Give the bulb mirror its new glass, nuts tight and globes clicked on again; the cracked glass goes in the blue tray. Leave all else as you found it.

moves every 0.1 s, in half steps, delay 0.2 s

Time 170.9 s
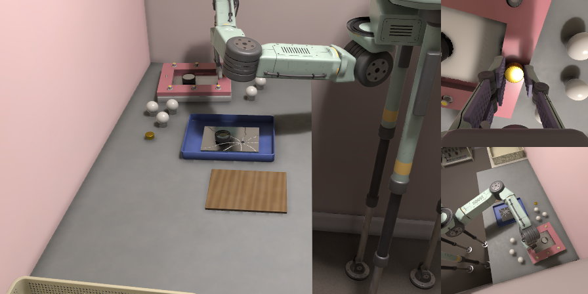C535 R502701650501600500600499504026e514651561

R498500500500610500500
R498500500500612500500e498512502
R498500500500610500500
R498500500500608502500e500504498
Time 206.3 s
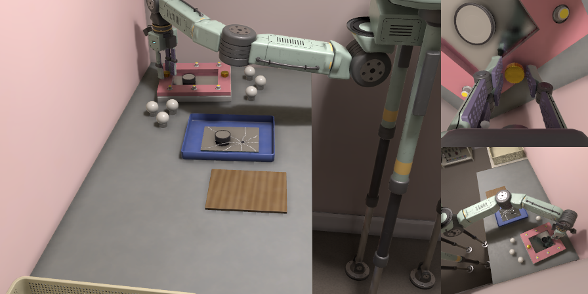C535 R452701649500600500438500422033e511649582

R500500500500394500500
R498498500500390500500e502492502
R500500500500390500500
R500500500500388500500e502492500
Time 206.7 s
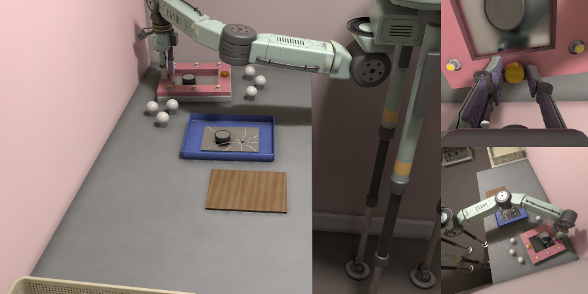C535 R452701649500600500495500400033e511648582

R500502500500390500500
R500500500500386500500
R500500500500386500500e502492500
R500500500500388500500
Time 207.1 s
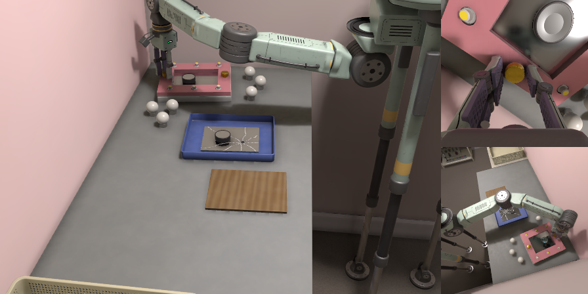C535 R452701649500600500577500437033e512647582

R500498500500388500500e502490502
R500500500500388500500
R500500500500388500500
R500500500502388500500e502490496
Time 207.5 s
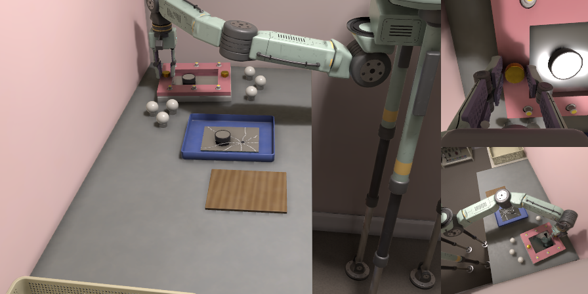C535 R452701649500600499599500515033e512645583

R500500500500392500500
R500500500500390500500
R500502500500388500500e502492500
R500500500500386500500
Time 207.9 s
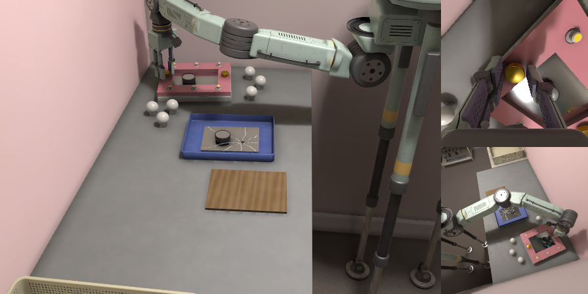C535 R452701650500600500556500583033e512644583

R500498500500390500500e502492502
R500500500500390500500
R500500500500388500500e504488500
R500500500502390500500
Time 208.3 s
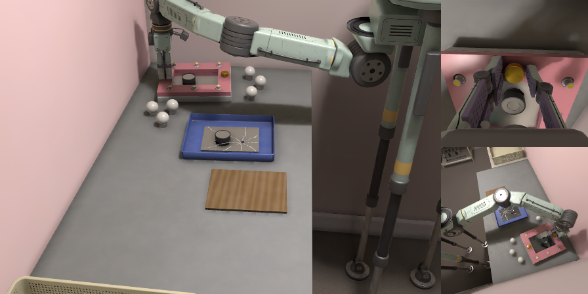C535 R452701649500600500475500597033e513643583

R500498500500388500500e504486502
R500500500500390500500
R500500502500390500500
R500500500500390500500e504488502
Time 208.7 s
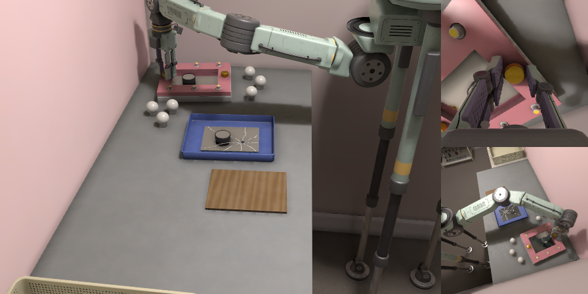C535 R452701649500600500412500547033e513640583

R500500500500390500500
R500500500500398500500e506486500
R500500500500436500500
hold
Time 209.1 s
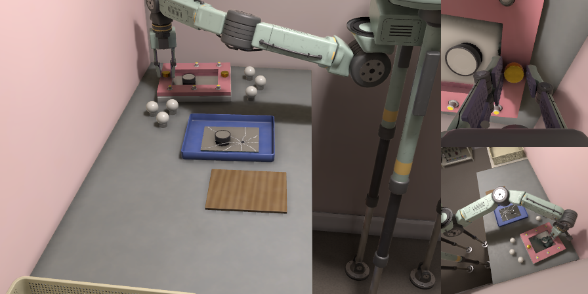C535 R452701650500600500405500469033e514638584

hold
R500500500500500500490
hold
hold
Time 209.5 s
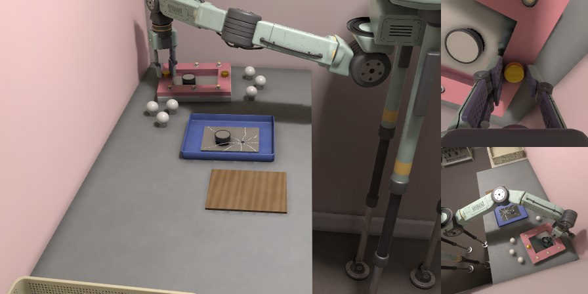C535 R452701650500600500409500459033e514637584

hold
R500502498500508500500
R500502498500546500500
R500502500500588500497
